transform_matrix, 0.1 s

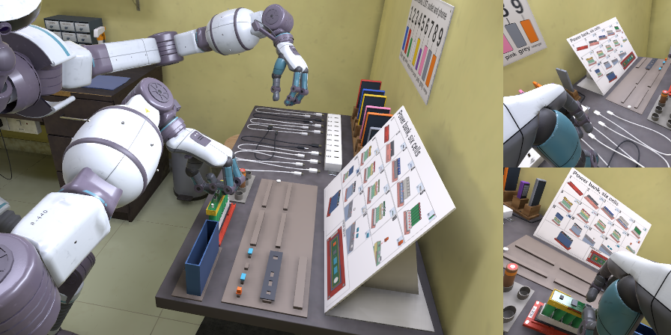R 668 -11 86, 14 -1 -99, 98 -13 14, 2, tips 24 42 133, 26 75 136, 9 54 92. L 757 444 170, -17 -25 -95, -84 54 1, 30, tips 21 -33 153, 30 -84 155, 6 -83 154. Base. Camera 855 -712 578, -14 86 -50, 98 18 4
right matrix: 0.131 0.981 0.143 0.668 0.991 -0.131 -0.012 -0.011 0.007 0.143 -0.990 0.086; gripper: 0.002; thumb: 0.024 0.042 0.133; index: 0.026 0.075 0.136; middle: 0.009 0.054 0.092
left matrix: -0.509 -0.844 -0.170 0.757 -0.805 0.537 -0.253 0.444 0.305 0.008 -0.952 0.170; gripper: 0.030; thumb: 0.021 -0.033 0.153; index: 0.030 -0.084 0.155; middle: 0.006 -0.083 0.154
base: 0.000 0.000 0.000

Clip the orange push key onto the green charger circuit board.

right matrix: 0.097 0.985 0.140 0.670 0.995 -0.095 -0.014 -0.018 -0.001 0.141 -0.990 0.107; gripper: 0.004; thumb: 0.024 0.040 0.133; index: 0.026 0.077 0.135; middle: 0.009 0.055 0.092
left middle: 0.006 -0.082 0.154
